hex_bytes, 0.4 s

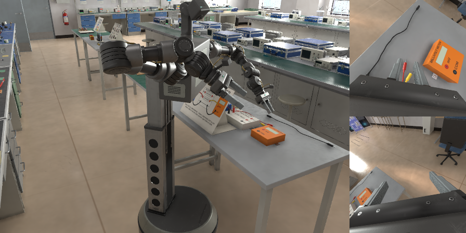R 245 380 984, 79 57 -21, -30 6 -95, 110. L 614 735 1685, 47 74 -48, -67 -5 -74, 30. Base. Camera 838, 0 42 91, 100 1 0

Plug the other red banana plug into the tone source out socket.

80080080080080080000073F7F78E383481C87AB9B800800800
